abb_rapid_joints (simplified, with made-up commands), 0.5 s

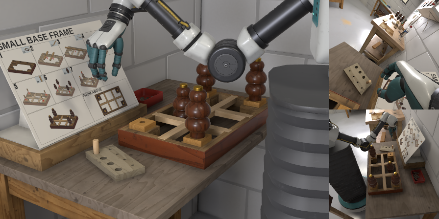R joints 42 3 92 36 -109 -47, 561 -157 231, 4 -2 -100, 44 90 0, 31, tips 15 24 124, 23 69 125, 6 70 125, -10 40 66, -21 40 59. Torso joints 404. Base. Camera 198 1011 566, 17 -93 -34, -98 -18 -1
MoveAbsJ [42.0,2.8,91.7,36.2,-109.1,-46.8], v10, fine, tool0;
g_MoveTo 30.8;
Set_thumb [14.9,24.1,124.3];
Set_index [23.4,69.4,124.9];
Set_middle [6.3,70.3,125.3];
Set_ring [-9.8,40.3,65.8];
Set_little [-21.0,39.5,59.5];
Set_torso [404.4];
Set_base [0.0,0.0,0.0];

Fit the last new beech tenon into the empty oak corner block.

MoveAbsJ [43.5,-1.6,68.0,32.7,-94.7,-61.4], v300, fine, tool0;
Set_thumb [14.6,23.9,124.4];
Set_index [23.3,69.4,124.9];
Set_middle [6.3,70.4,125.3];
Set_ring [-9.9,40.4,65.1];
Set_little [-20.7,39.5,59.5];
Set_base [0.1,0.0,0.0];
